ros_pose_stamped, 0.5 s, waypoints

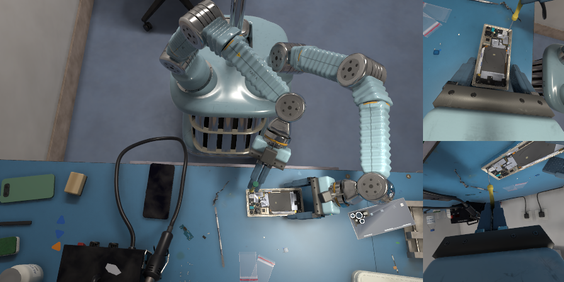R 574 42 98, 76 -33 -56, 40 92 0, 8. L 601 157 23, 4 -74 -67, -100 -6 0, 77. Camera 754 -78 930, -34 0 -94, -3 100 1
right_pose: {position: {x: 0.5743, y: 0.0422, z: 0.0984}, orientation: {x: 0.181, y: 0.866, z: -0.096, w: 0.456}}
right_gripper: {position: 0.0078}
left_pose: {position: {x: 0.6011, y: 0.1566, z: 0.0230}, orientation: {x: 0.664, y: -0.626, z: 0.297, w: 0.280}}
left_gripper: {position: 0.0773}

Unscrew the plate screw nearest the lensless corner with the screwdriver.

right_pose: {position: {x: 0.5744, y: 0.0392, z: 0.0949}, orientation: {x: 0.046, y: 0.886, z: -0.028, w: 0.461}}
right_gripper: {position: 0.0002}
left_pose: {position: {x: 0.6012, y: 0.1568, z: 0.0231}, orientation: {x: 0.664, y: -0.626, z: 0.297, w: 0.280}}
left_gripper: {position: 0.0675}
